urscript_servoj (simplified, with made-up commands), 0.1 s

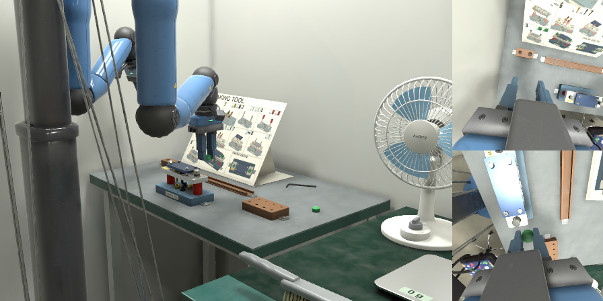R joints -32 -10 117 -1 -107 -58, 327 -66 144, 1 -1 -100, 100 0 1, 24. L joints 26 -11 140 9 -110 -22, 370 322 270, 34 0 -94, 0 -100 0, 39. Torso joints 809. Base. Camera -602 -1268 511, 62 75 -23, 77 -64 0
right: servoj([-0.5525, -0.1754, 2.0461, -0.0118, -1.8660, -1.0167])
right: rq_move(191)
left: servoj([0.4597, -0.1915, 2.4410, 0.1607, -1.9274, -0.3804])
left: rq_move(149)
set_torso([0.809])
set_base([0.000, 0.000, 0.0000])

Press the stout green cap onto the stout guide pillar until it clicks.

right: servoj([-0.6341, -0.2029, 2.0415, -0.0027, -1.8381, -0.9327])
right: rq_move(255)
left: servoj([0.4586, -0.1905, 2.4401, 0.1604, -1.9274, -0.3795])
set_base([0.000, 0.000, 0.0001])
